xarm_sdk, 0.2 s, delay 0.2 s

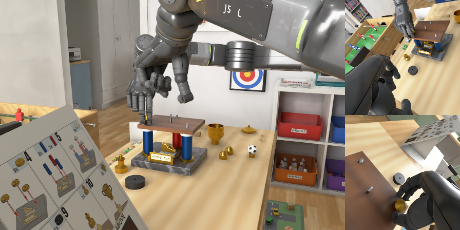R 629 -291 883, 0 0 -100, 9 100 0, 29, tips 15 25 124, 24 69 125, 6 69 125, -10 40 66, -21 39 59. L 569 25 1000, -12 -7 -99, -49 87 0, 28, tips 16 -17 107, 16 -76 108, 6 -44 74, -10 -40 66, -21 -39 60. Base. Camera 596 604 1125, -4 -97 -25, -100 5 0
right.set_servo_cartesian([629.4, -291.3, 883.5, 179.9, -0.1, 175.1])
right.set_gripper_position(255)
right.move_thumb(15.4, 24.7, 124.5)
right.move_index(23.9, 68.6, 125.5)
right.move_middle(6.0, 68.5, 125.4)
right.move_ring(-10.0, 40.2, 65.8)
right.move_little(-21.5, 39.4, 59.2)
left.set_servo_cartesian([568.5, 25.0, 1000.3, -179.8, -8.2, -150.7])
left.set_gripper_position(244)
left.move_thumb(16.0, -17.2, 107.0)
left.move_index(16.1, -76.1, 107.8)
left.move_middle(6.3, -43.6, 73.9)
left.move_ring(-9.7, -39.9, 66.1)
left.move_little(-21.1, -38.8, 59.5)
base.move(0.0, 0.0, 0.0)

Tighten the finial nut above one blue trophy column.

right.set_servo_cartesian([629.3, -292.7, 883.8, 180.2, -0.1, 172.4])
right.set_gripper_position(156)
right.move_thumb(15.4, 29.7, 124.5)
right.move_index(23.9, 63.6, 125.5)
right.move_middle(6.0, 63.5, 125.5)
right.move_ring(-10.0, 40.1, 64.9)
right.move_little(-20.9, 39.5, 58.9)
left.set_servo_cartesian([568.9, 25.4, 1000.0, -179.8, -8.2, -150.7])
left.set_gripper_position(243)
left.move_thumb(15.9, -17.4, 107.0)
left.move_index(16.0, -75.9, 107.8)
left.move_middle(6.3, -43.6, 74.0)
left.move_ring(-9.7, -39.8, 66.1)
left.move_little(-20.9, -38.7, 59.6)
base.move(0.0, -0.1, 0.0)
